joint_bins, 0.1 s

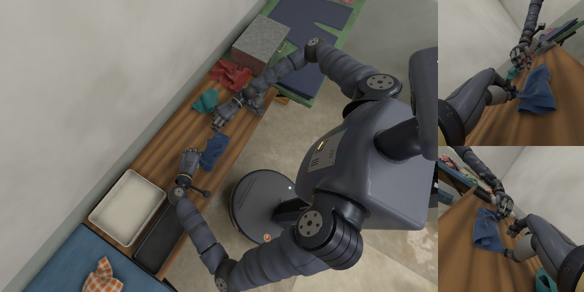R joints 64 46 -104 93 13 21 47, 492 -49 42, 17 56 -81, 23 78 58, 31, tips 15 24 124, 24 70 125, 6 70 125, -10 40 66, -21 39 60. L joints 19 40 -35 89 118 -47 -84, 499 114 37, 18 -58 -79, -24 75 -61, 0, tips 15 -47 124, 26 -52 126, 4 -46 125, -13 -47 122, -28 -49 110. Torso joints 716. Base. Camera 311 347 876, 14 -35 -92, -85 -52 7

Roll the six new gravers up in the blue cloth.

128 127 128 129 128 127 128 82 128 128 128 128 128 128 128 128 128 128 128 128 128 128 128 128 128 128 128 128 128 128 0 128 128 128 128 128 128 128 128 128 128 128 128 128 128 128 128 128 128 128
